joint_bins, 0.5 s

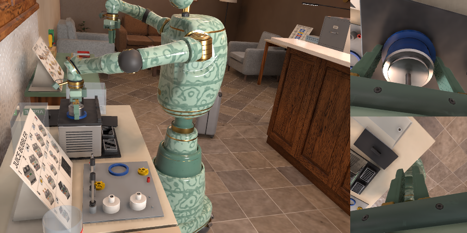R joints 122 80 -99 119 -123 129 -151, 360 -383 430, 0 1 -100, -57 -82 0, 14. L joints 87 20 -101 68 115 -89 76, 553 131 197, -2 0 -100, 1 -100 0, 85. Torso joints 374. Base. Camera 528 1486 762, -28 -88 -38, -96 26 10

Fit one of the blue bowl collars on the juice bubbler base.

128 128 128 128 128 128 128 32 127 127 128 126 127 129 127 222 128 128 128 128
